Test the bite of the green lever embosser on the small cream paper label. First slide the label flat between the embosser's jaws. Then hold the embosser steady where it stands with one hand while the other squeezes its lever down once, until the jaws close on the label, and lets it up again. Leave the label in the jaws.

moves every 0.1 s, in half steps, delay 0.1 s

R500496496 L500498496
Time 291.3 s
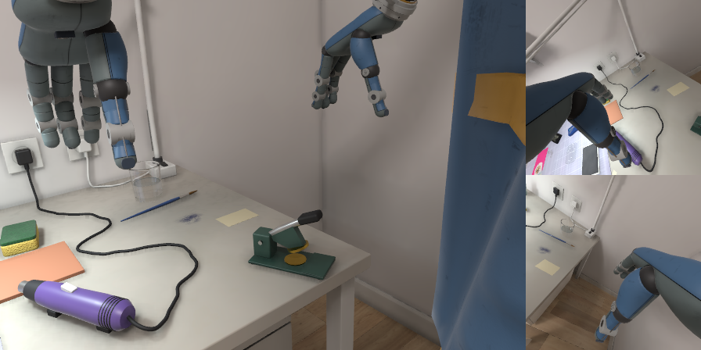C519 R548539486500600500438500579153t526483696i537667699m507668700r478668694e608378420 L440531390500600500562500421153t526517696i537333698m507332700r478331694e484368316

Rt511506502i500505498m500501500
Rt559542501i503524489m500514498r499506498
Rt592589479i506545473m500536493r498519493
Rt579627447i509553462m501554481r494546477
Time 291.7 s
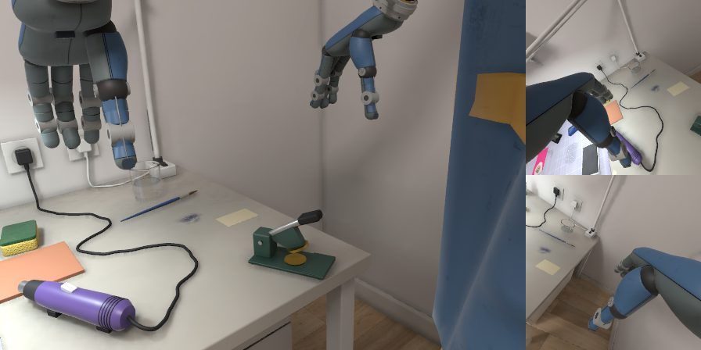C519 R548539485500600500438500579147t567506700i539680693m507677699r477672693e608378420 L440531390500600500562500421153t526517696i537333698m507332700r478331694e485368316

Rt515634426i507535471m501556468r494546474
Rt471596443m501530479r494536473
Rt470545473i501508491m500515486r497514487
Rt485511495i501506494m500503498
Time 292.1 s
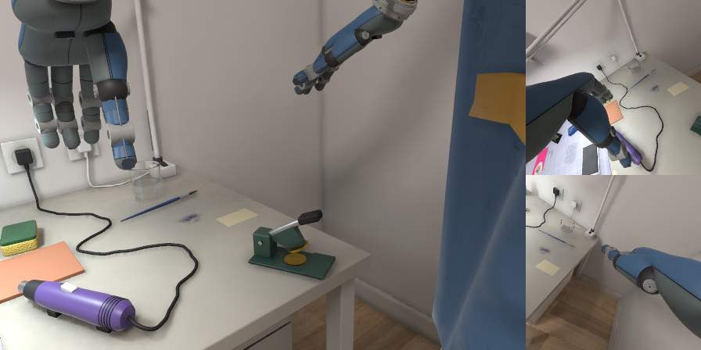C519 R548539486500600500438500579045t605657622i546720665m508737670r470725662e608378420 L440531390500600500562500421153t526517696i537333698m507332700r478331694e485368316

Rt493493511i502493506m500456527r501481515
Rt488481522i504479517m501367523r505408533
Rt475472525i504469523m501334457r510346490
Rt465475517i502468520m501384410r510365422
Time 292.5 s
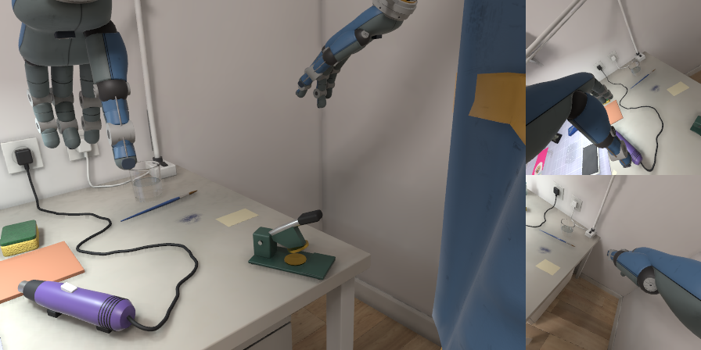C519 R548539485500600499438501579000t588648639i549707675m508640700r473663692e608378420 L440531390500600500562500421153t526517696i537333698m507332700r478331694e485368316

Rt474484507i500477513r505434406
Rt486491503i499484507
Rt497496500m501500489
Rt500496501m500501492r500500496
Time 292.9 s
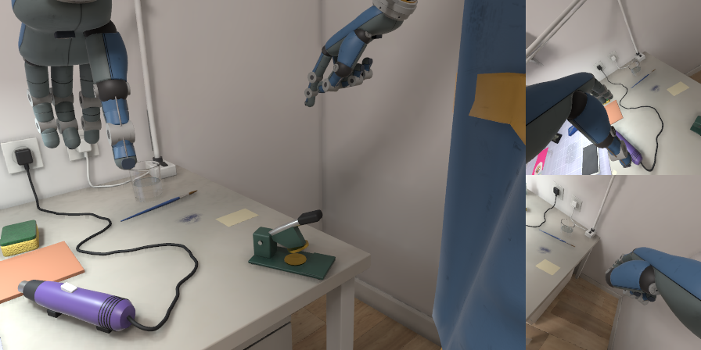C519 R548539485500600500438500579000t556627651i550676693m509563609r482560597e608378420 L440531390500600500562500421153t526517696i537333698m507332700r478331694e485368316

R496500496t500497500r500500498
R490506492502496502500t501498500m500501498
R481518485504492502500t499499500
R471532479504488504500
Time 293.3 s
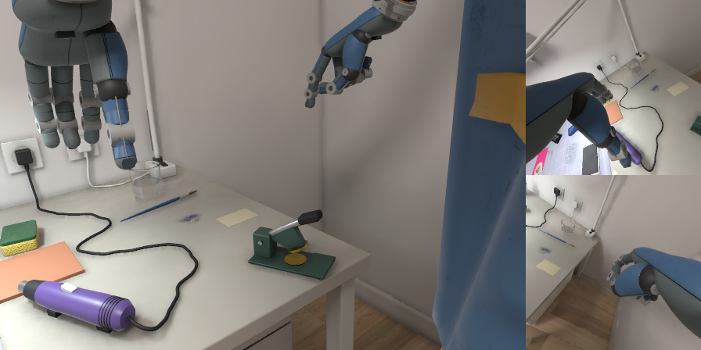C519 R547539485500600500438500578000t557624651i550675693m509564603r482560595e608378420 L440531390500600500562500421153t526517696i537333698m507332700r478331694e485369316

R455552468506484506500
R440570459508478508500
R428584453510474510500
R422592449509470512500
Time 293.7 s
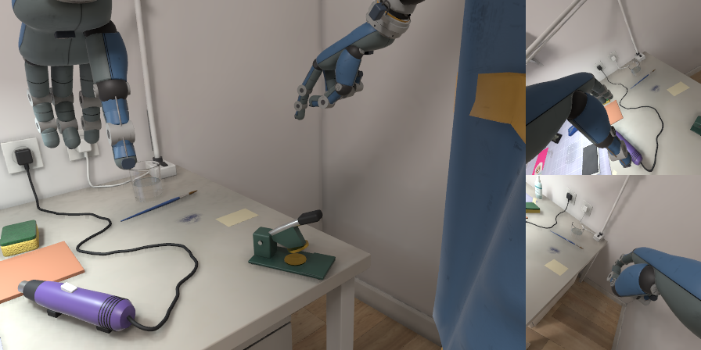C519 R539550480496600503430495571000t556624651i550675693m510564603r482560595e605387427 L440531390500600500562500421153t526517696i537333698m507332700r478331694e485369316

R420594446509470514500
R418598446509470514500
R420598446509472514500
R422596449507474512500
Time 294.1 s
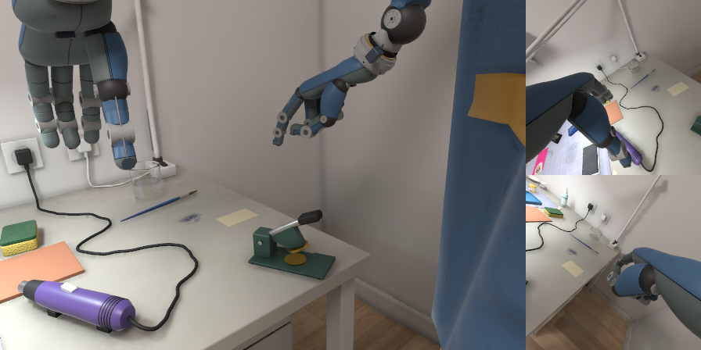C519 R528563474491599507421488560000t556624651i550675693m510564603r482560595e601398434 L440531390500600500562500421153t526517696i537333698m507332700r478331694e485369316

R428594451508478510500
R432592455506480510500
R440584459504484508500
R451572468504488508500
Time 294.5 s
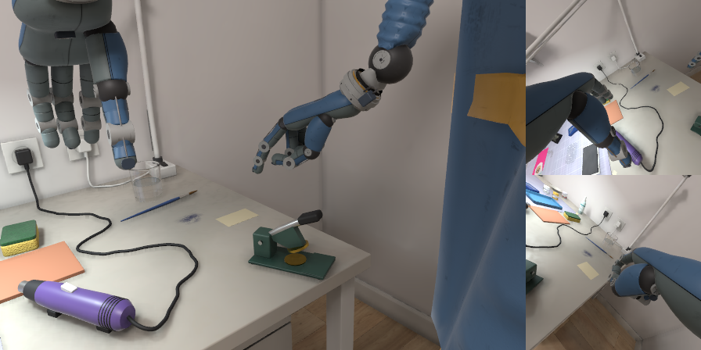C519 R516578467485599509415483549000t556624651i550675693m510564603r482560595e594414441 L440531390500600500562500421153t526517696i537333698m507332700r478331694e485368316

R463554474504492506500
R475536481
R483520487502496504500
hold
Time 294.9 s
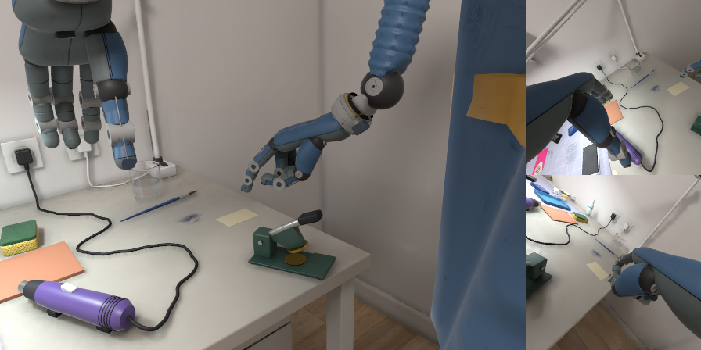C519 R510587464483598510413480545000t556624651i550675693m510564603r482560595e589425443 L440531390500600500562500421153t526517696i537333698m507332700r478331694e485368316

hold
hold
R500498496
hold
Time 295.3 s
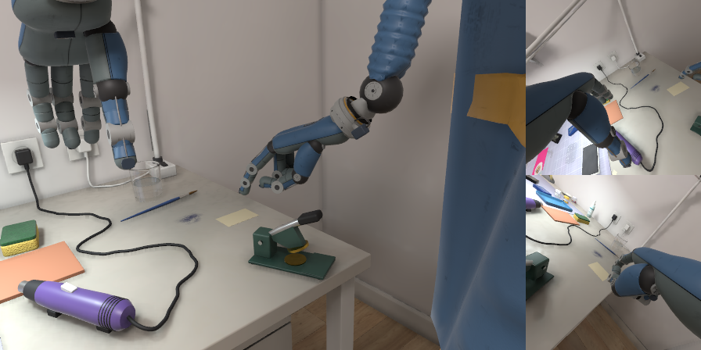C519 R509588463482598509413479544000t556624651i550675693m510564603r482560595e588427443 L440531390500600500562500421153t526517696i537333698m507332700r478331694e485368316

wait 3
R500494496
hold
hold
R500494496
hold
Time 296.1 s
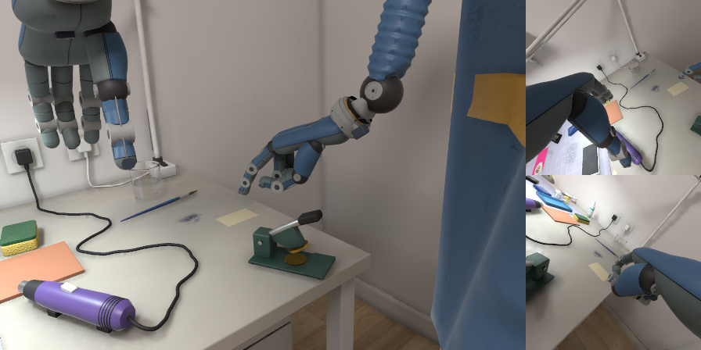C519 R509588463481598509413479544000t556624651i550675693m510564603r482560595e588427443 L440531390500600500562500421153t526517696i537333698m507332700r478331694e485368316

hold
R496502490
R491510480
R484524463
R478532453
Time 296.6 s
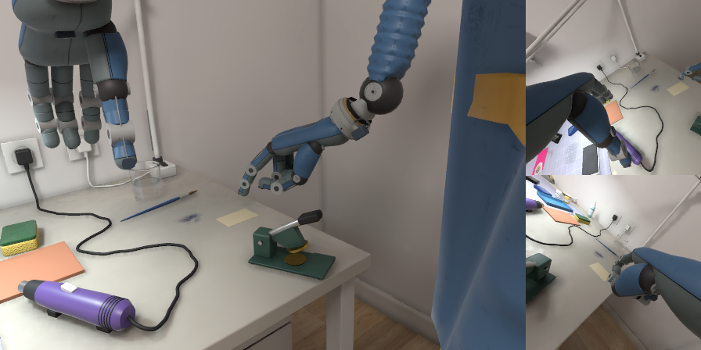C519 R508589461481598509413479544000t556624651i550675693m510564603r482560595e586428443 L440531390500600500562500421153t526517696i537333698m507332700r478331694e485368316

R476536451
R480536459
R485534469
R493530482
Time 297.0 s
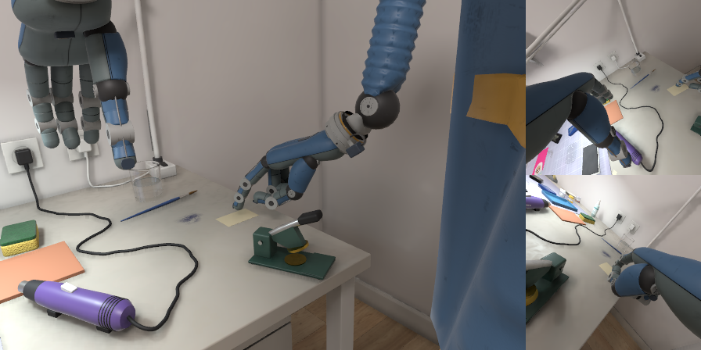C519 R505594455482598509413479544000t556624651i550675693m510564603r482560595e581432441 L440531390500600500562500421153t526517696i537333698m507332700r478331694e485368316

R496524490
R498516494
hold
R500504496
